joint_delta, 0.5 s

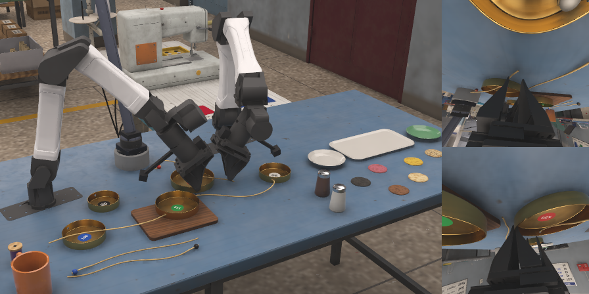R joints 59 11 122 12 85 -6, 255 46 18, 23 54 -81, -92 40 1, 2. L joints 24 0 128 54 58 -92, 265 154 26, -22 -48 -85, 91 -42 0, 24. Camera 1367 -749 782, -71 56 -43, 61 79 1

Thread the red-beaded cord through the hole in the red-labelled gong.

R500500500500500500498 L512529498493514466476
